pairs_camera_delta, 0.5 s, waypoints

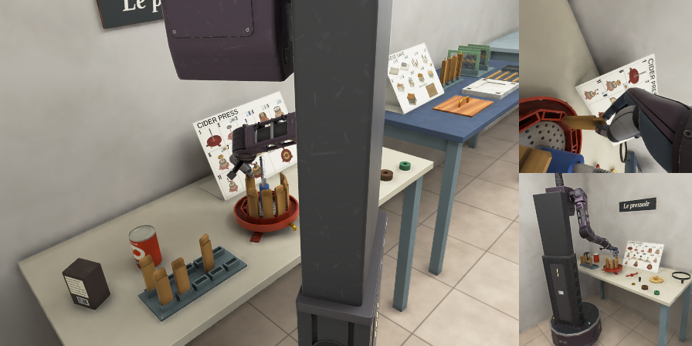R -29 3 1163, 42 58 69, -63 -36 69, 0, tips 13 32 104, 14 47 105, 5 37 57, -9 35 51, -18 33 47. Base. Camera 670, -8 -88 -47

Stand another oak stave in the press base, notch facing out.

position x=+1 y=+3 z=+0 grip=+6 thumb thumb_x=+0 thumb_y=-7 thumb_z=+0 index index_x=-1 index_y=+6 index_z=+0 middle middle_x=+0 middle_y=+0 middle_z=+1 ring ring_x=+0 ring_y=+0 ring_z=+1 little little_x=+0 little_y=+0 little_z=+0 | base forward=+0 left=+0 turn_left=+0.0
